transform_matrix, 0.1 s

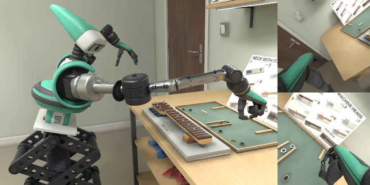R 716 -487 69, 1 -1 -100, 99 11 1, 4, tips 18 33 107, 18 60 108, 7 44 65, -9 41 59, -21 41 53. L 403 230 224, 0 0 -100, -100 0 0, 96, tips 15 12 123, 21 -106 124, 4 -106 125, -13 -107 122, -28 -104 102. Base. Camera 88 -1277 432, 24 94 -25, 97 -26 -5
right matrix: -0.111 0.994 0.008 0.716 0.994 0.111 -0.006 -0.487 -0.007 0.007 -1.000 0.069; gripper: 0.004; thumb: 0.018 0.033 0.107; index: 0.018 0.060 0.108; middle: 0.007 0.044 0.065; ring: -0.009 0.041 0.059; little: -0.021 0.041 0.053
left matrix: 0.002 -1.000 0.000 0.403 -1.000 -0.002 0.003 0.230 -0.003 0.000 -1.000 0.224; gripper: 0.096; thumb: 0.015 0.012 0.123; index: 0.021 -0.106 0.124; middle: 0.004 -0.106 0.125; ring: -0.013 -0.107 0.122; little: -0.028 -0.104 0.102
base: 0.000 0.000 0.000

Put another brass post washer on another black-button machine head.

right matrix: -0.178 0.984 0.000 0.682 0.984 0.178 -0.002 -0.439 -0.002 0.000 -1.000 0.085; gripper: 0.000; thumb: 0.018 0.035 0.105; index: 0.019 0.055 0.105; middle: 0.007 0.045 0.065; ring: -0.010 0.041 0.058; little: -0.021 0.040 0.053
